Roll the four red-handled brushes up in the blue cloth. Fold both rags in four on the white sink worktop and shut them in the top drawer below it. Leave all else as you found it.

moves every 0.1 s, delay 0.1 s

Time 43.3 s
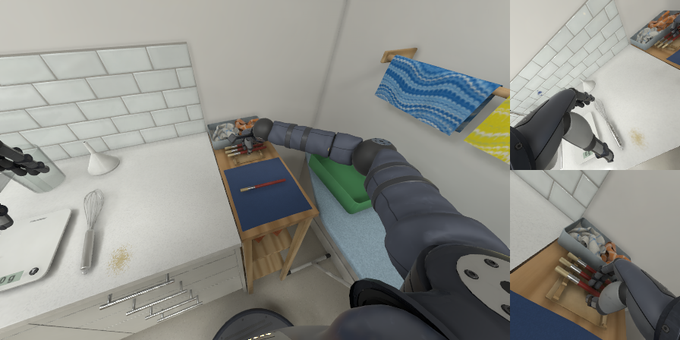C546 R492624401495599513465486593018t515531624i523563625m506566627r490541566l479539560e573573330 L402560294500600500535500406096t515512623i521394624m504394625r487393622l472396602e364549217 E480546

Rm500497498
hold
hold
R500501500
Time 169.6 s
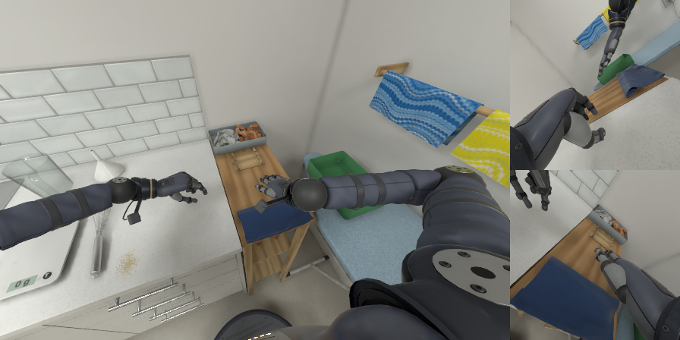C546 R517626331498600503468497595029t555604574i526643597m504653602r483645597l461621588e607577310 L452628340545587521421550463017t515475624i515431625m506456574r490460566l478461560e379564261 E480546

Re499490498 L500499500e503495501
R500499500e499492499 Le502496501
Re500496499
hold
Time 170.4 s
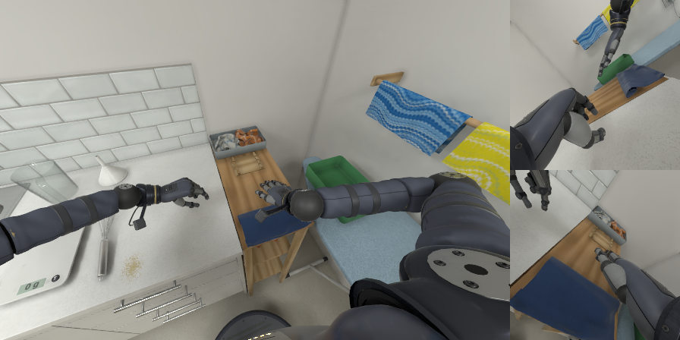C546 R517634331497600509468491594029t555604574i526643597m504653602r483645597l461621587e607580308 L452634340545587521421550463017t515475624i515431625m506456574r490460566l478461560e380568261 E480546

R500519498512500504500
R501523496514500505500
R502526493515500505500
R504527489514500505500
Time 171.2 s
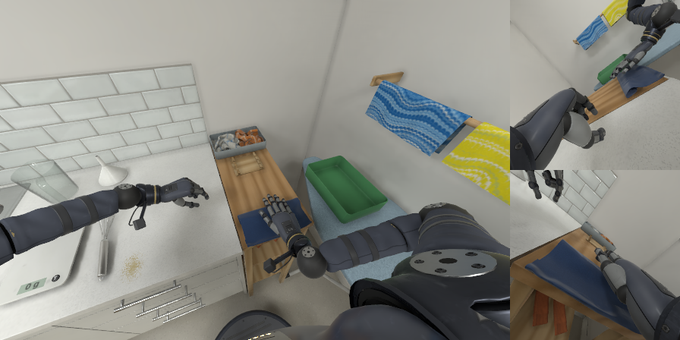C546 R518653326486590542471455585029t555604574i526643597m504653602r483645597l461622587e608594298 L452634341545587521421550463017t515475624i515431625m506456574r490460566l478461560e380568261 E480546

hold
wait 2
R500501501
R500503501
R500504500500500499500
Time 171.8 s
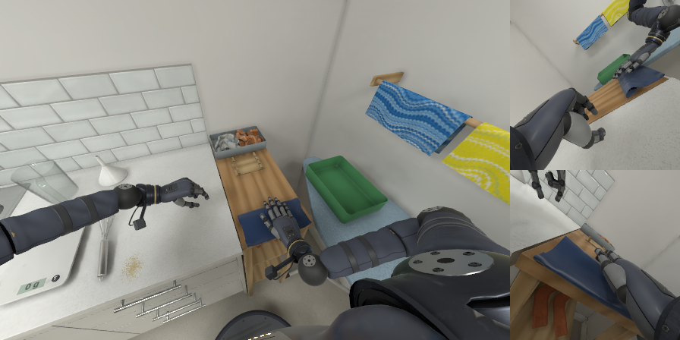C546 R518655325485588545472453584029t555604574i526643597m504653602r483645597l461622587e607596296 L452634340545587521421550463017t515475624i515431625m506456574r490460566l478461560e380568261 E480546

R500504500
R500503500l499502498
R500502500
R500502499
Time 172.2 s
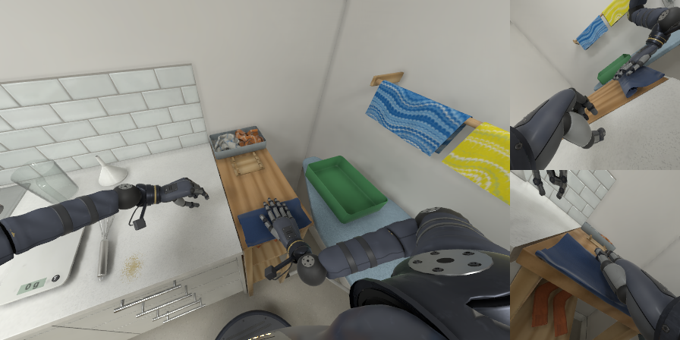C546 R518657325485588545471453584029t555604574i526643597m504653602r483645597l461622586e607596296 L452634340545587521421550463017t515475624i515431625m506456574r490460566l478461560e380568261 E480546

R500503499l500501499
hold
R500500500l500499501
hold
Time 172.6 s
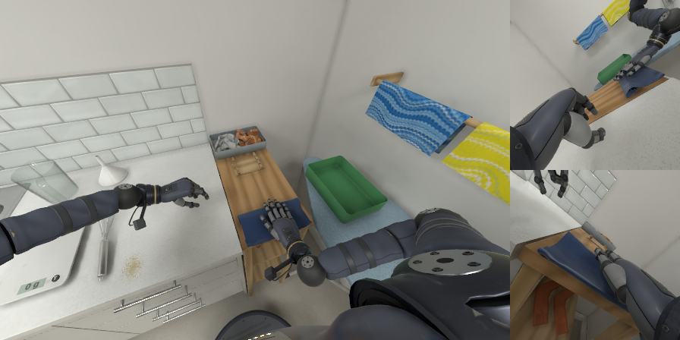C546 R519658325485588545471453584029t555604574i526643597m504653602r483645597l460623585e607597296 L452634340545587521421550463017t515475624i515431625m506456574r490460566l478461560e380568261 E480546

R500501500
R500501502
R499501504
R498501505
R497502506
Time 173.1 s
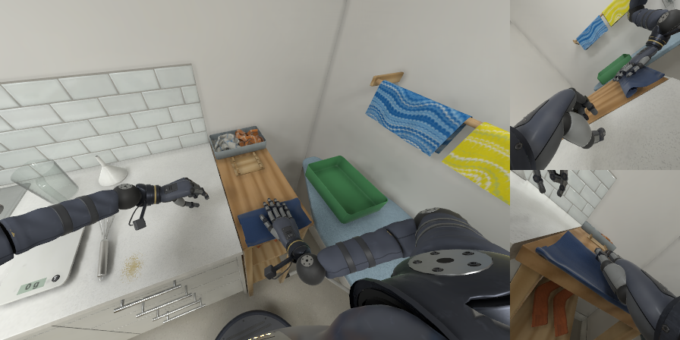C546 R518658326485588545471453583029t555604574i526643597m504653602r483645597l460623585e607597296 L452634340545587521421550463017t515475624i515431625m506456574r490460566l478461560e380568261 E480546

R497501507
R498501507
R498501508
R497502508
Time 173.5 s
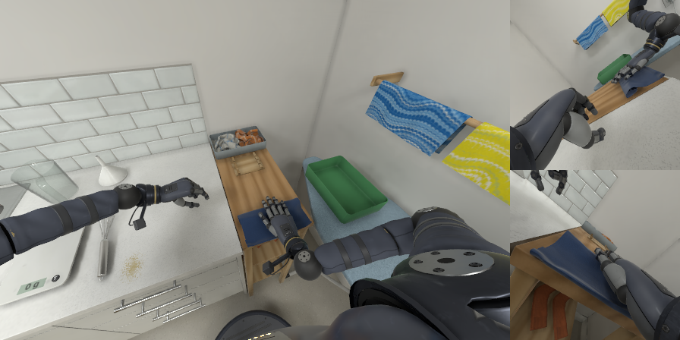C546 R517659329485588544471453584029t555604574i526643597m504653602r483645597l460623585e606597297 L452634340545587521421550463017t515475624i515431625m506456574r490460566l478461560e380568261 E480546

R497502509
R497501509
R497501509
R496502509
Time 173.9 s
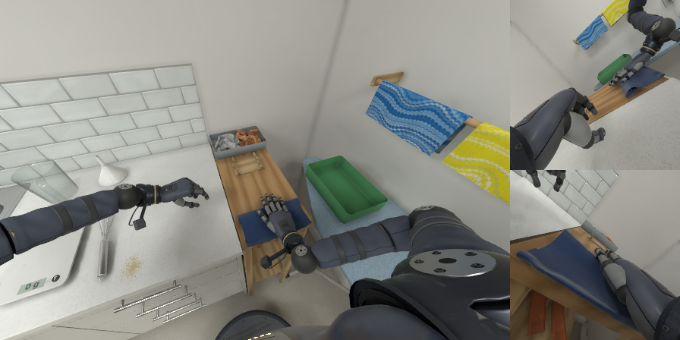C546 R516660334485588545471453584029t555604574i526643597m504653602r483645597l460623585e604597299 L452634340545587521421550463017t515475624i515431625m506456574r490460566l478461560e380568261 E480546

R496502509
R497502509
R497503510
R496503510
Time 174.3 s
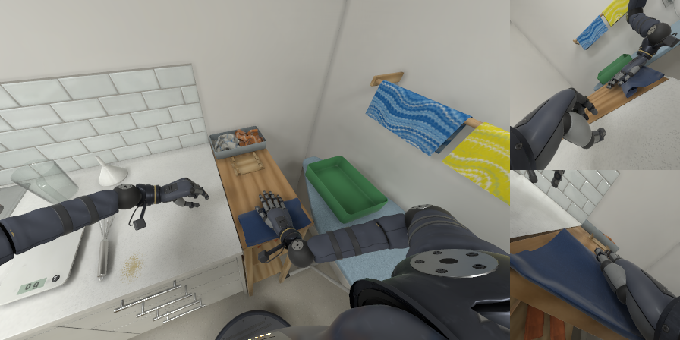C546 R514661338485588545471453584029t555604574i526643597m504653602r483645597l460623585e603598300 L452634340545587521421550463017t515475624i515431625m506456574r490460566l478461560e380568261 E480546

R496502510
R497501509
R497502509
R497503510t501500500
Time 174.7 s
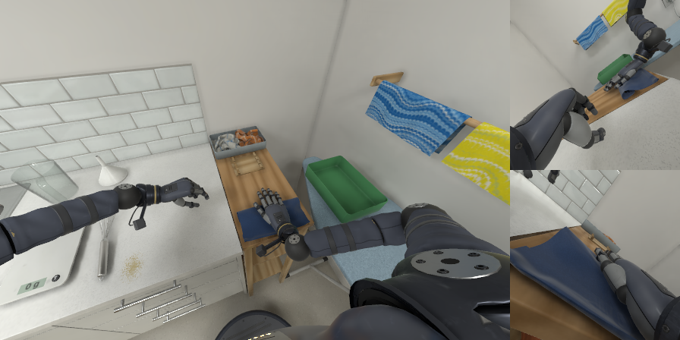C546 R513661342485588545471453583029t555604574i526643597m504653602r483645597l460623585e602598301 L452634341545587521421550463017t515475624i515431625m506456574r490460566l478461560e380568261 E480546

R497503510
R497503509
R497503509
R498503509
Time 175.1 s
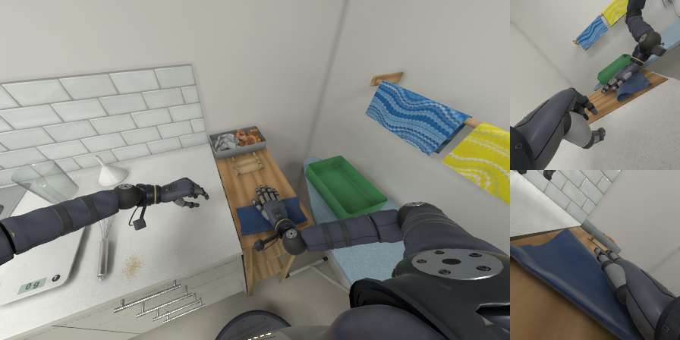C546 R511661345485588544471453583029t556604574i526643597m504653602r483645597l460623585e600598302 L452634341545587521421550463017t515475624i515431625m506456574r490460566l478461560e380568261 E480546

R498503508
R498503507t499500501
R498503507
R499504507
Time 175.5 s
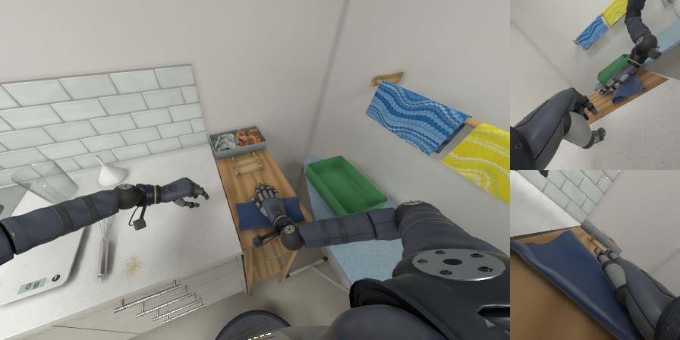C546 R510661349485588544471453584029t556604574i526643597m504653602r483645597l460623585e599599303 L452634341545587521421550463017t515475624i515431625m506456574r490460566l478461560e380568261 E480546

R499504506t501500500
hold
Rt501499500
Rt499500500
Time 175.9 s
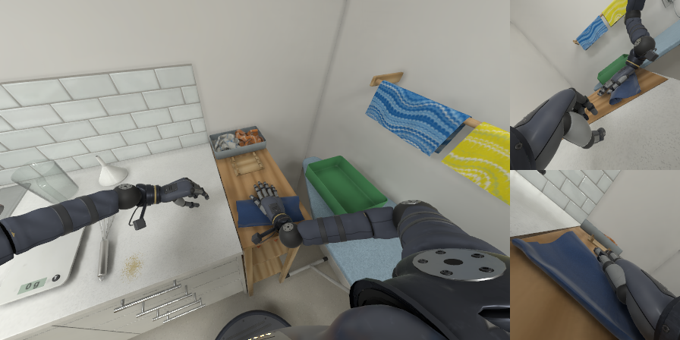C546 R509661350485588545471453583030t558603574i526643597m504653602r483645597l460623585e598599304 L452634341545587521421550463017t515475624i515431625m506456574r490460566l478461560e380568261 E480546

Rt498501500
hold
Rt498501500
Rt498500500
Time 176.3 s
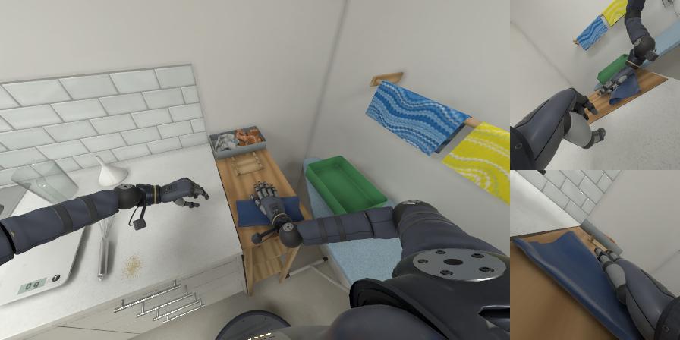C546 R509661350485588545471453583029t555604574i526643597m504653602r483645597l460623585e598599304 L452634341545587521421550463017t515475624i515431625m506456574r490460566l478461560e380568261 E480546

Rt500499501
hold
hold
Rt502499500
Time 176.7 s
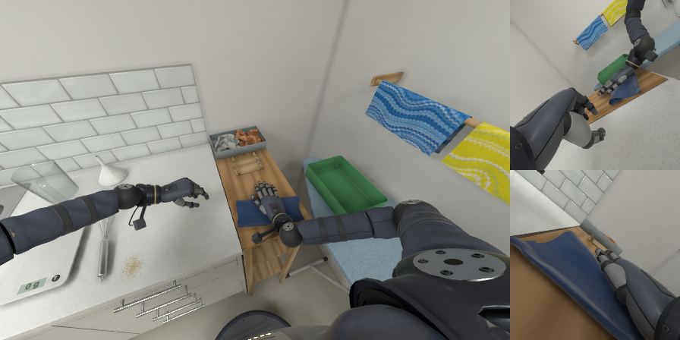C546 R509661350485588544472453584029t554604575i526643597m504653602r483645597l460623585e598599304 L452634341545587521421550463017t515475624i515431625m506456574r490460566l478461560e380568261 E480546

R500497500t503499500
R500491500498501499500
R500485500497502498500
R501481500495503498500t500501500
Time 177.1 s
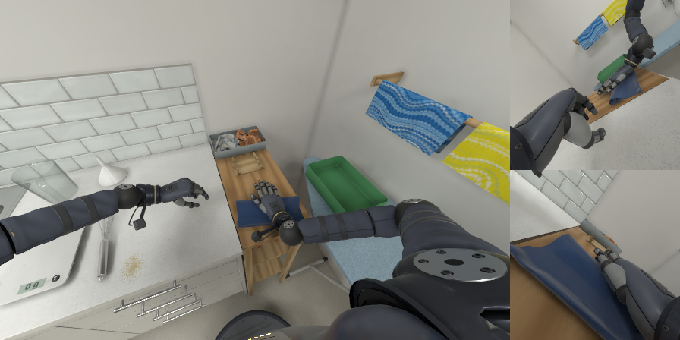C546 R510659350486589543472455585030t557603575i526643597m504653602r483645597l460623585e599598304 L452634340545587521421550463017t515475624i515431625m506456574r490460566l478461560e380568261 E480546

R501478500493504498500
R501477500490505498500
R501476500488505497500t500500499
R502476500487506497500e497485513
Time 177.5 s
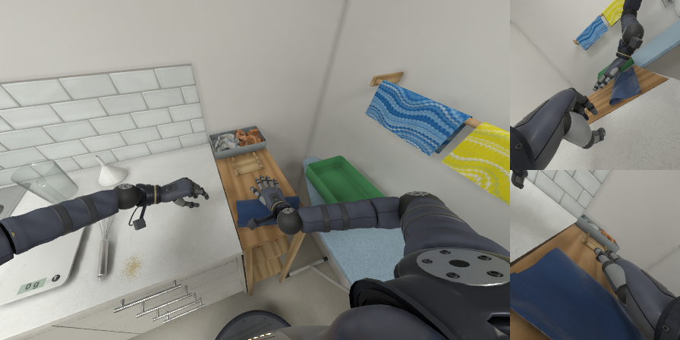C546 R510650350491594532476467591029t556604575i526643597m504653602r483645597l460623585e600594306 L452634341545587521421550463017t515475624i515431625m506456574r490460566l478461560e380568261 E480546

R502476499488506497500t499500500e496485513
R502476499488505498500
R501478499488505498500
R501480500489505498500
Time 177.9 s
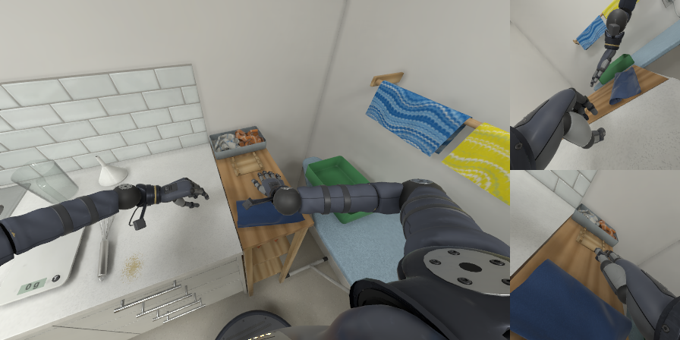C546 R511640349496599515483485597029t555604574i526643597m504653602r483645597l460623585e598588311 L452634340545587521421550463017t515475624i515431625m506456574r490460566l478461560e380569261 E480546

R501482500491504498500
R502485500492504498500
R501489500494503498500
R500494500
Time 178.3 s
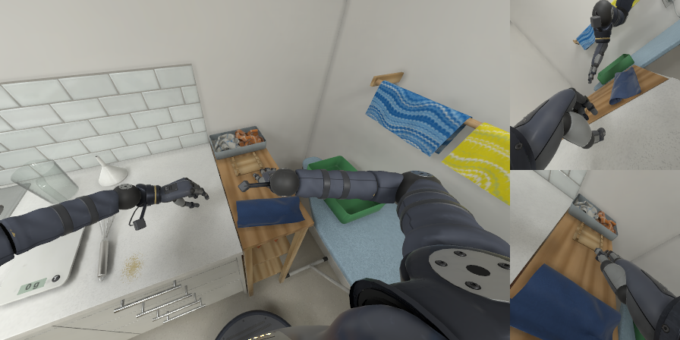C546 R512632348500600501490499599029t555604574i526643597m504653602r483645597l460623585e596584315 L452634340545587521421550463017t515475624i515431625m506456574r490460566l478461560e380569261 E480546

R500498500499500500500
hold
hold
Rt503499501i500499502
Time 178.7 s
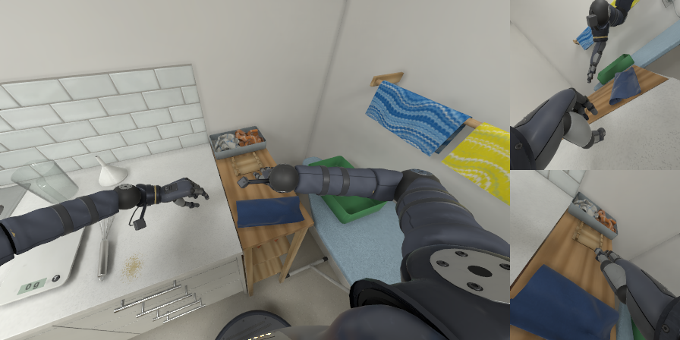C546 R512632348500600500490500599029t555604574i526643597m504653602r483645597l460623585e596584315 L452634340545587521421550463017t515475624i515431625m506456574r490460566l478461560e380569261 E480546

Rt518484510i499492509m500495505r500499502
Rt522456528i497479519m500481515r501491510l502497503
Rt502428543i495470522m500472518r503477518l505492509
Rt460412540m500464516r504471518l509486514
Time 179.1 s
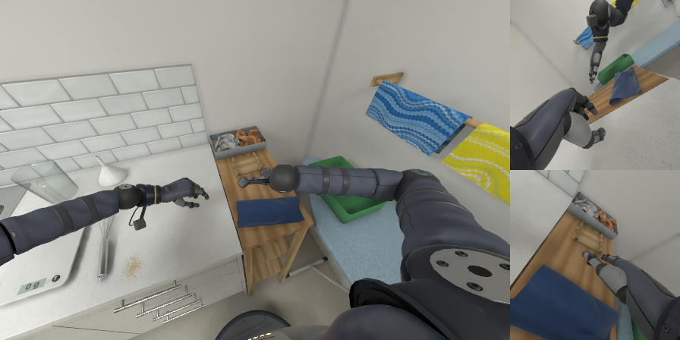C546 R512632348500600500490500599044t576575593i524629611m504640614r483639604l461621588e596584315 L452634340545587521421550463017t515475624i515431625m506456574r490460566l478461560e380569261 E480546

Rt441427521i498484508m500473508r503479512l509485513
Rt454459505i499491504r502484506l506491507
Rt478481497m500494501r501491503
Rt492493498l501498501
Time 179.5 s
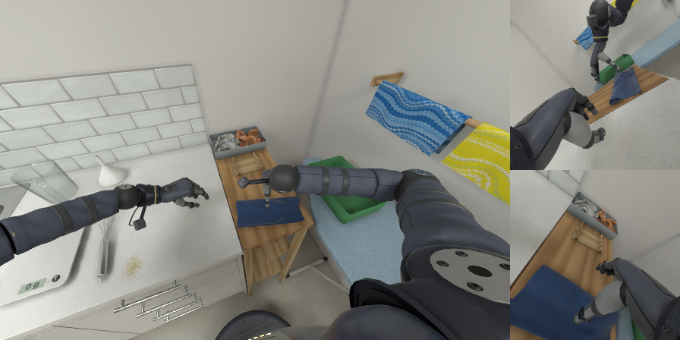C546 R512632348500600500490500599096t520493625i521607624m504608625r487609621l471606601e596584315 L452634340545587521421550463017t515475624i515431625m506456574r490460566l478461560e380569261 E480546

hold
R500502500t499511501i500492501m500491500r500491500l501496502
R500504499t500511501i500488501m500488500r500487500l501490505
R500507499t500514501i500487501m500489500r500488500l500489504
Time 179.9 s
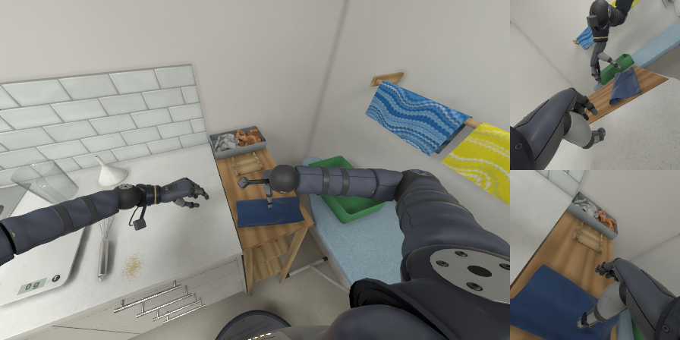C546 R512632348500600500490500599090t515495625i521600625m504601625r487601622l473598606e596584315 L452634340545587521421550463017t515475624i515431625m506456574r490460566l478461560e380569261 E480546

R501508500t499510500i500489500m500488500r500489500l500495502
R501509500t500508501i500496501m500498500r500495500
R501510500t500501500i500499500m499498500l500499500
R501511499t500505500i500498500m500498500r500498500
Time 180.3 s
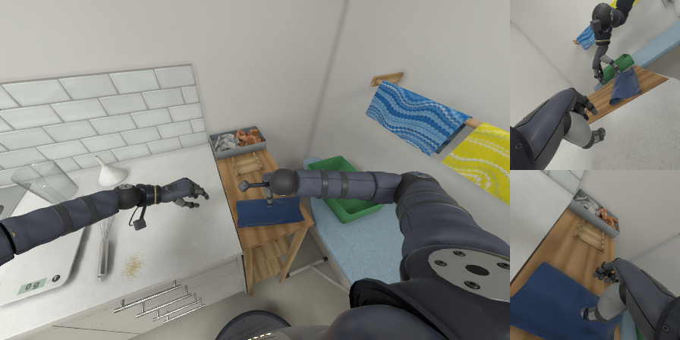C546 R512636348500600500490500599068t515507625i521589626m504591626r487589621l473591609e596585315 L452634340545587521421550463017t515475624i515431625m506456574r490460566l478461560e380569261 E480546

R501511499t501518498i500490499m500493499
R500511500t500500499i500498500m500497500
R500510500
R500508500
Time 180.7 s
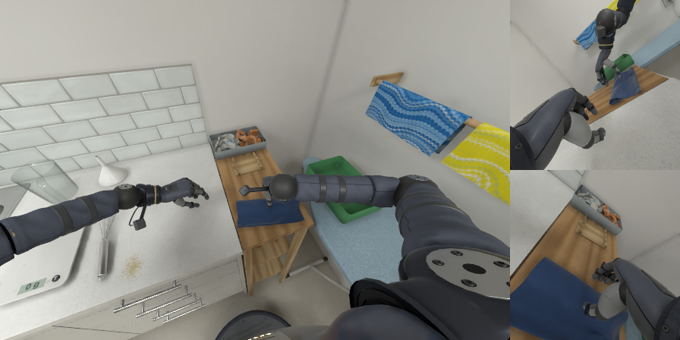C546 R513641348500600500490500599059t515511624i521585626m504586625r488587621l473589609e596588313 L452634340545587521421550463017t515475624i515431625m506456574r490460566l478461560e380569261 E480546

R500507500
R500505499e500499501
hold
R501500500
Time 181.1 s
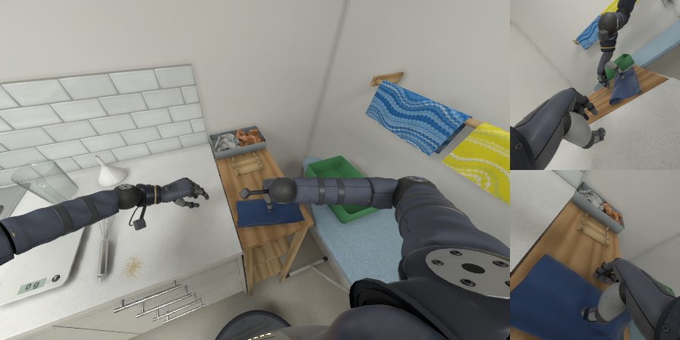C546 R513643348500600500490500599063t515508624i521586626m504587625r488587621l473589609e596588313 L452634340545587521421550463017t515475624i515431625m506456574r490460566l478461560e380568261 E480546

hold
R500500500
R500501500
R500503500
R500504500
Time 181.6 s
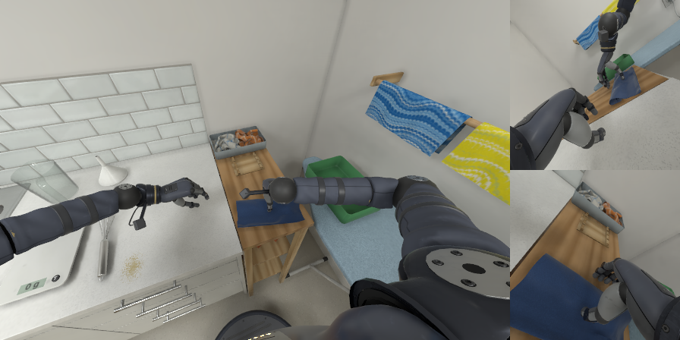C546 R513643348500600500490500599063t515508624i521586626m504587625r488587621l473589609e596588313 L452634340545587521421550463017t515475624i515431625m506456574r490460566l478461560e380568261 E480546

R499504500
R500504500
R500505500
R500504500
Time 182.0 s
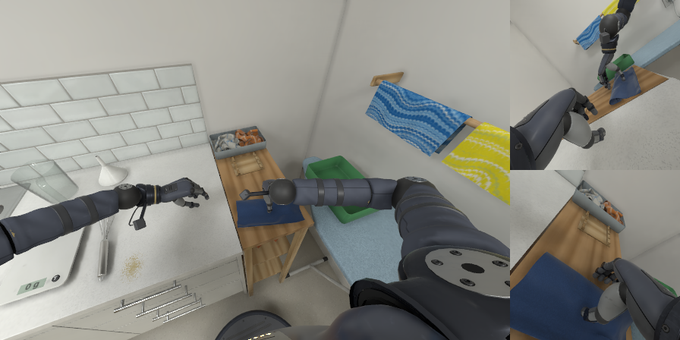C546 R513645348500600500490500599063t515508624i521586626m504587625r488587621l473589609e596588313 L452634340545587521421550463017t515475624i515431625m506456574r490460566l478461560e380568261 E480546

hold
hold
hold
Rt500506501i500498500m500495500r500495500l500493500
hold
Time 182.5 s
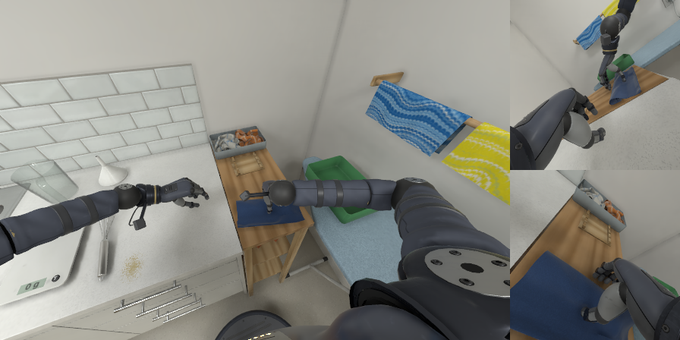C546 R513646348500600500490500599063t515508624i521586626m504586625r488587621l473588609e596589313 L452634340545587521421550463017t515475624i515431625m506456574r490460566l478461560e380568261 E480546

Rt500505500i500497500m500495500r500495500l500494500
Rt500503500i500497500m500495500r500495500l500494500
Rt500503500i500497500m500495500r500495500l500494500
Rt500504500i500496500m500495500r500495500l500494500
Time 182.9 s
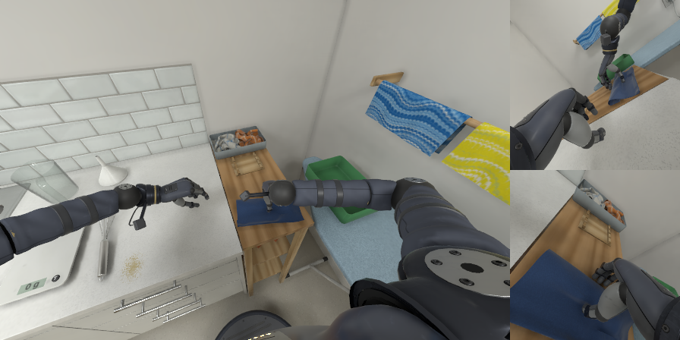C546 R513646348500600500490500599052t515513625i521582626m504579626r488580621l473578609e596589313 L452634340545587521421550463017t515475624i515431625m506456574r490460566l478461560e380568261 E480546

Ri500496500m500495500r500495500l500494500
Rt500504500i500495500m500495500r500495500l500494500
Rt500505500i500494500m500494500r500495500l500495500
Ri500494499m500494499r500495500l500495500
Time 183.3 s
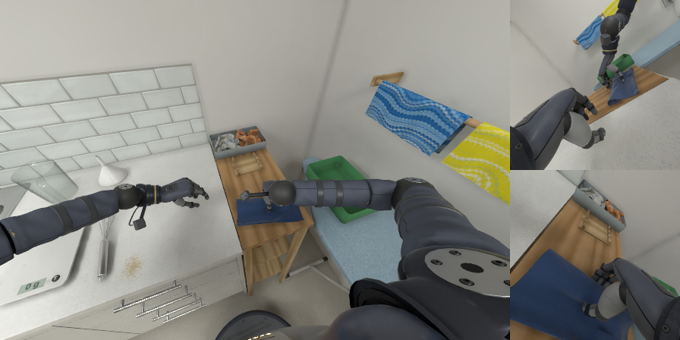C546 R513646348500600500490500599046t515515625i521577626m504575626r488573622l472570609e596589313 L452634340545587521421550463017t515475624i515431625m506456574r490460566l478461560e380568261 E480546

Rt500502499i500493499m500493499r500495500l500495500
Ri500493499m500498499r500495500l500495500
Rt500503499r500495500l500495500
Rt500503500i500495500r500495500l500495500
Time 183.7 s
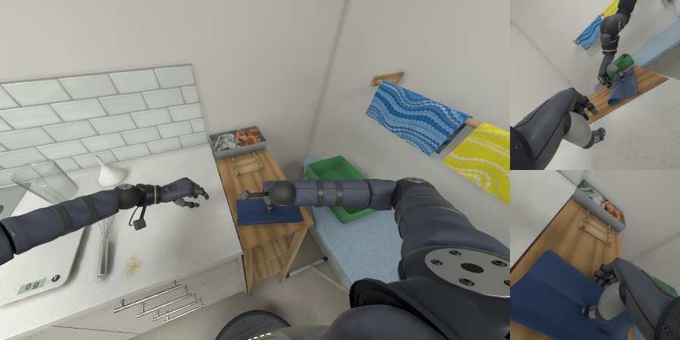C546 R513646348500600500490500599046t515511624i521573626m504572626r487569622l472564609e596589313 L452634340545587521421550463017t515475624i515431625m506456574r490460566l478461560e380568261 E480546

Ri500495500r500494500l500495500
Ri500494500r500494499l500495500
Rt500504500i500493500r500493499l500495500
Ri500492499r500493499l501495500
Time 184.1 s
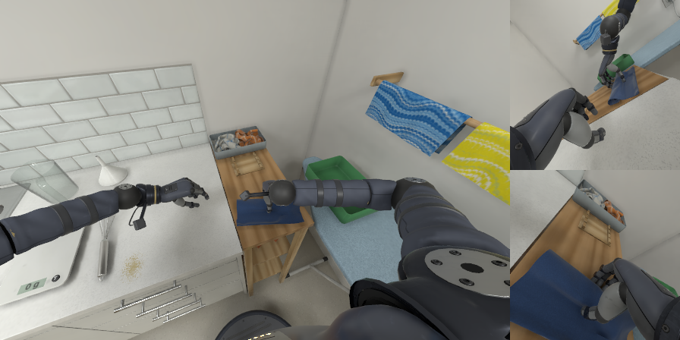C546 R513646348500600500490500599048t516509625i521570626m504573625r487565622l472557609e596589313 L452634340545587521421550463017t515475624i515431625m506456574r490460566l478461560e380568261 E480546

Rt499504500i500491499l501495500
Rt499510500i500494499m500499500r501500499l500510500
Rt500519498i500491497m500497499
Rt501527497i500487496m500495499
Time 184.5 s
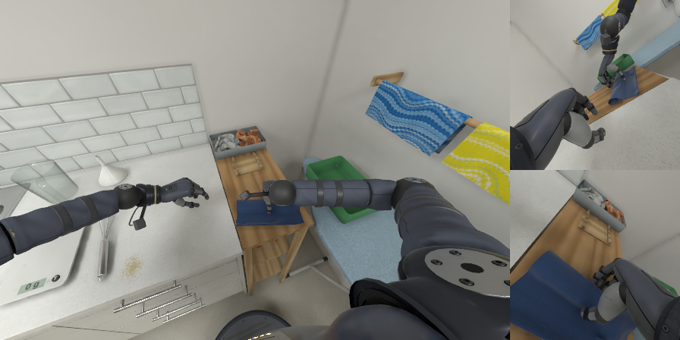C546 R513646348500600500490500599047t515508625i521569626m504571625r488564622l472562609e596589313 L452634341545587521421550463017t515475624i515431625m506456574r490460566l478461560e380568261 E480546

Rt501528496i500485496m500495499r500497499l500502500
Ri499483496m500496499r500497499
Rt501527496m500496499l500498500
hold
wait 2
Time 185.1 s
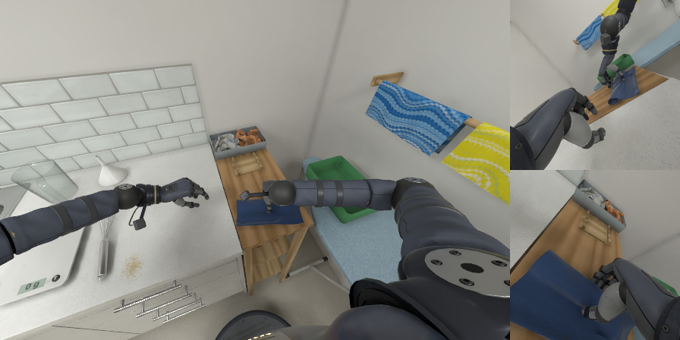C546 R513646348500600500490500599044t515510624i521570627m504569625r487565621l472563609e596589313 L452634341545587521421550463017t515475624i515431625m506456574r490460566l478461560e380568261 E480546

Ri500482495
hold
hold
Rm500496499
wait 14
R500499500
R500497500
R500495500
R500496500499500500500t501522497i499486497l501499500
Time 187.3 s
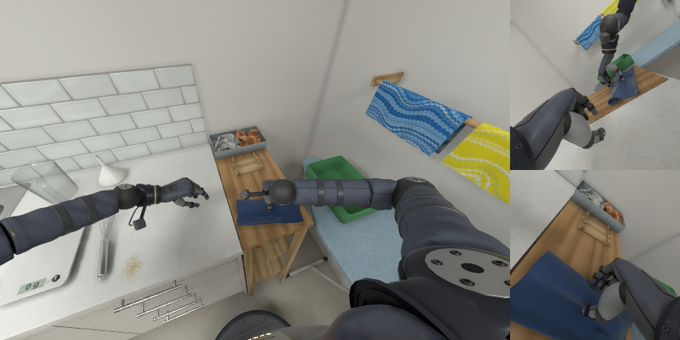C546 R513645348500600500490500599040t515513625i521567626m504568625r488564621l472563609e596589313 L452634341545587521421550463017t515475624i515431625m506456574r490460566l478461560e380568261 E480546

R500497501t501515498i500490498m500497500r500500501l501498500
R501498501t501509499r500501500l500498500
R500497501500499500500t500504500i500496500m500497501r500499500l500496500
R500494500t500504500i500496500m500496500l500496500
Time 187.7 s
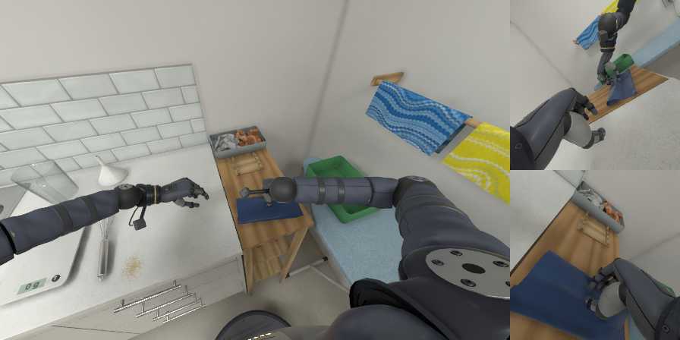C546 R513643348500600500489500599017t516528623i521555624m504565625r488563621l472560609e596587313 L452634340545587521421550463017t515475624i515431625m506456574r490460566l478461560e380568261 E480546

R500494499t500506499i500495499m500496499l500496500
R500494499t500507498i500494499m500495499l500496500
R500495500t500507498i499495499m500496499r500499500l500497500
R500496501t499499502i500501502m500497501r500496500l500495500
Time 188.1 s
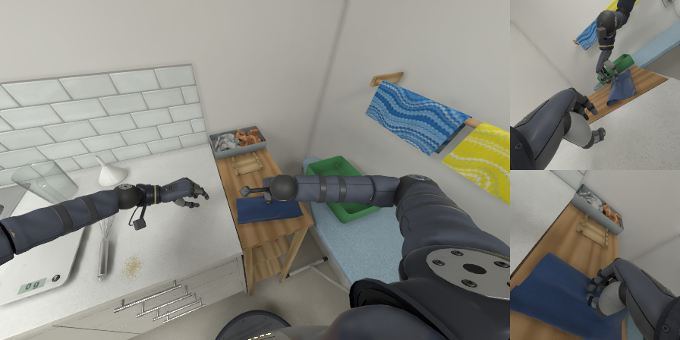C546 R513640348500600500489500599003t516536621i521549623m504559624r488562621l472555609e596587314 L452634341545587521421550463017t515475624i515431625m506456574r490460566l478461560e380568261 E480546

Ri500501502m500498501l500498500
Rt500499502m500497501r500496500
Rt500503501m500496500r500496500
Rt500505500m500495500r500496500
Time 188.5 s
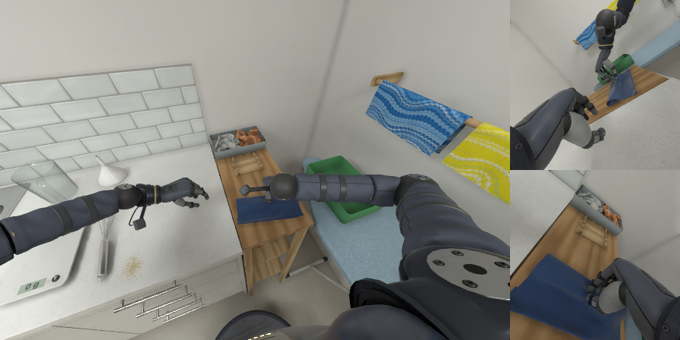C546 R513640348500600500489500599004t515534624i521550625m504556625r488557621l472553609e596587314 L452634340545587521421550463017t515475624i515431625m506456574r490460566l478461560e380568261 E480546

Rt500505500m500496500r500496500
Rt500500501i501505502m500496499
Rt499486503i500521504m501491490r501493496l501498499
Rt499468502i498536503m502486471r503483479l507489490
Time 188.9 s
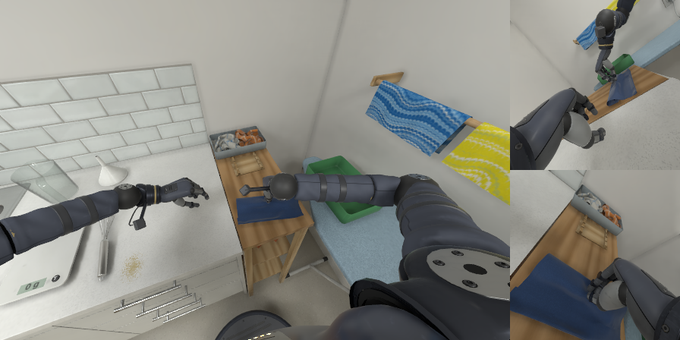C546 R513640348500600500489500599001t515536625i521554627m504550624r488553621l472553609e596587314 L452634340545587521421550463017t515475624i515431625m506456574r490460566l478461560e380568261 E480546

Rt501463500i497542498m502493458r503484459l510482471
Rt501469497i495533495m501500466r501494457l505488459
Rt501479496i496520495m500504483r499504471l500499468
Rr499505488l499503483
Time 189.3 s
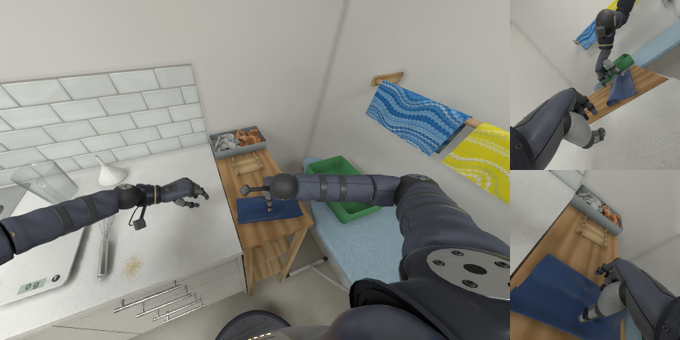C546 R513640348500600500489500599060t515496625i517601625m506541579r491536574l480535572e596587314 L452634340545587521421550463017t515475624i515431625m506456574r490460566l478461560e380568261 E480546

Rm500502497r500502496
Rt500503501i500499501m500502497r500501498l500501496 Lt500503500i500497500
R502499500t500511501i500490502l500501497 L503500500499498501500t500512500i500489500
R505499501t500511501i500488502 L506499501498495502500t500516500i500485500
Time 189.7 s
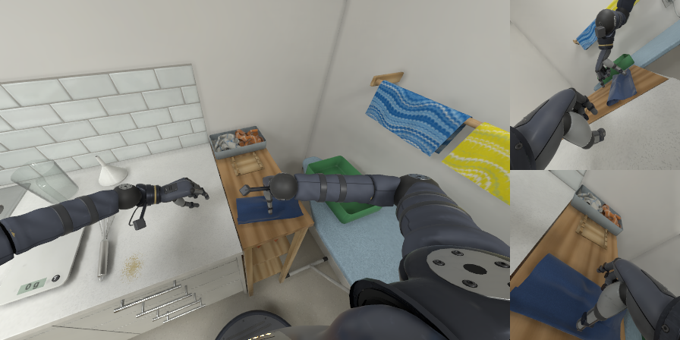C546 R513640348500600500489500599068t515491624i516604624m506543575r490540567l479539561e596587314 L452634341545587521422550463019t515477624i515429625m506456574r490460566l478461560e380568261 E480546

R507498501500499500500t500511500i500486501l500500499 L509499502498493503500
R508498501t499510500i499489500 L510499502498492503500
R508498501500499500500t500503500i500497500r500500499l500500499 L510499502497492503500
R508498501500499500500 L510499502497491503500
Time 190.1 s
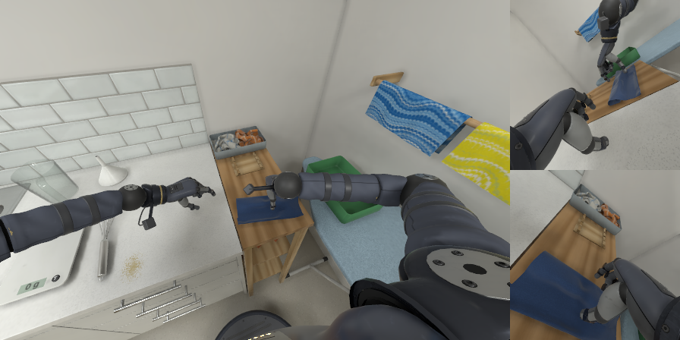C546 R516639349500600500488500599044t515506625i515587626m506544574r490540566l479539560e599585312 L456634342538590522424544452041t515492624i515415625m506456574r490460566l478461560e381565263 E480546

R508498501500499500500t500501500i500499500 L511500502497490503500
R509498502500499500500t500510500i500490500m500500498r500500498l500500499 L512499502496490503500
R510497502500499500500t501518499i501482499m500500497r500500497l501500497 L513498503496490504500
R510497502500498500500t500498499i500502499m500500499r500500499l501500500 L514499503496489505500
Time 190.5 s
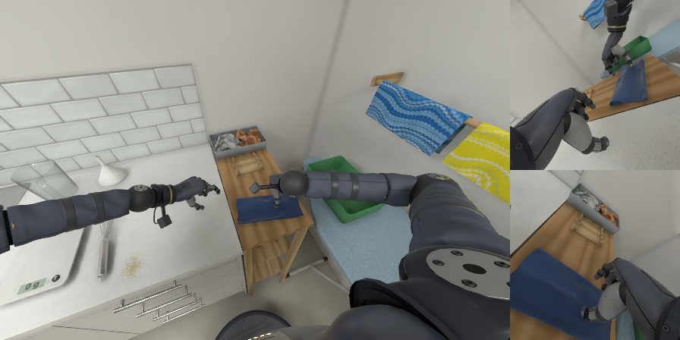C546 R519638350500600500486500599037t515511625i515582626m506544573r490540564l478539559e602583311 L460634342532592522430539440041t515492624i515415625m506456574r490460566l478461560e382560265 E480546

R511498502t499494500i499507500m500500502r500500502l500500502 L515499503496488505500
R511498502500499500500t499492500i499509500r500500502l500500502 L515499503496488504500
R512497502500499500500r500500502 L516499503495488505500
R512497502500498500500 L516499504495487505500
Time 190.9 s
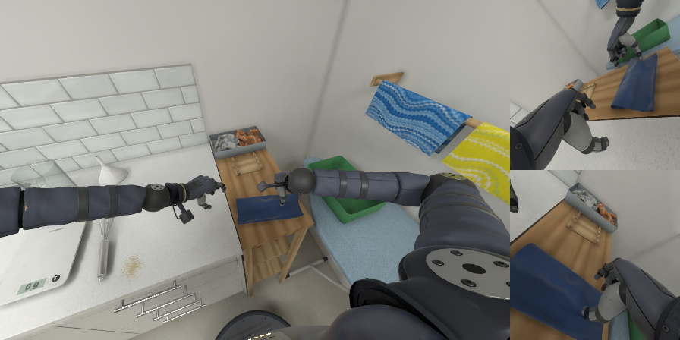C546 R524637351500600500484500599040t515509624i515585626m506544574r490540565l479539559e606580309 L466634344522595521439530427041t515492624i515415625m506456574r490460566l478461560e388552273 E480546

R512498502 L516499504495486505500
R512499502500499501500 L516499503495487505500
R512500501500498501500 L516500504496487505500
R512501501500498500500 L515502504496487504500e528491515
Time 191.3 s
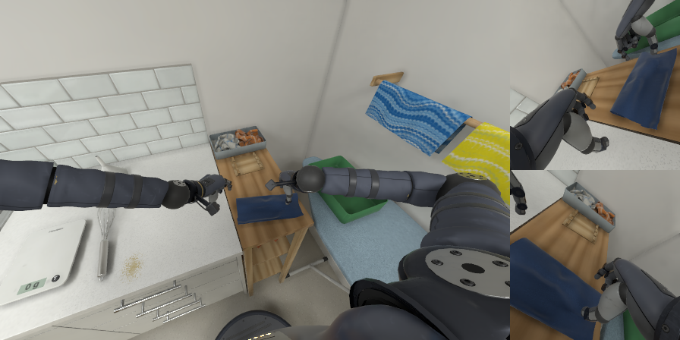C546 R529637351500600500482500598041t515508624i515585625m506544574r490540566l479539559e611577305 L472633345511598517453520414041t515492624i515415625m506456574r490460566l478461560e401542282 E480546

R511502502 L514505502495488503500e522500512
R510503502500499500500 L513506502495488502500e518506510
R509503501500498500500 L512507502495488502500e516509509
R509504501 L511507502495489501500e511514507
